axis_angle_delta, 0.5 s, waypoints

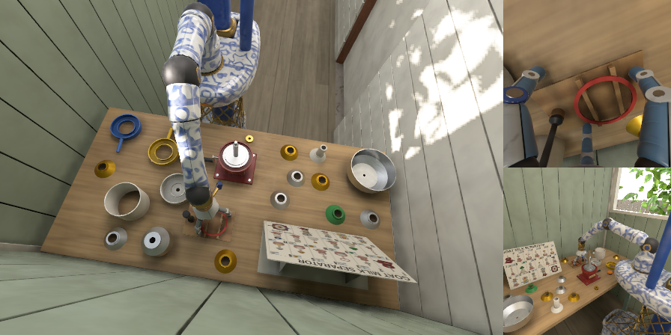R 641 137 25, 5 4 -100, 77 64 7, 135, tips 0 -76 147, 65 38 147, -66 38 147. Base. Camera 800 271 942, -39 0 -92, -16 99 6

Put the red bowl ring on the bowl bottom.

gripper: 11.8; thumb: 0.0 0.9 0.0; index: -0.9 -0.5 0.0; middle: 0.9 -0.5 0.0
